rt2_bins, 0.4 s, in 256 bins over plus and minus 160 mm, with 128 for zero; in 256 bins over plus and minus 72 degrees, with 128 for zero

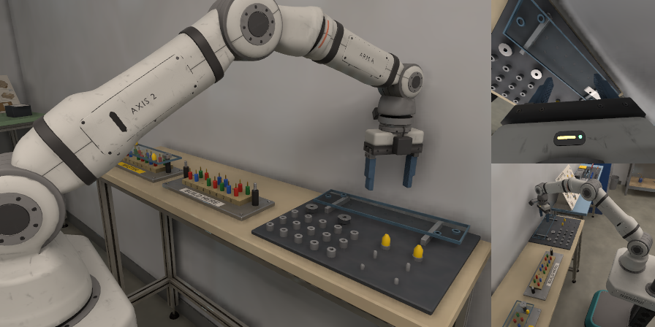R 744 -125 99, 0 0 -100, 87 -49 0, 80. Base. Camera 48 -515 373, 58 76 -29, 80 -61 -1

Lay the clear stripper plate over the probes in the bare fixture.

0 126 128 111 128 128 174 13 128 128 128
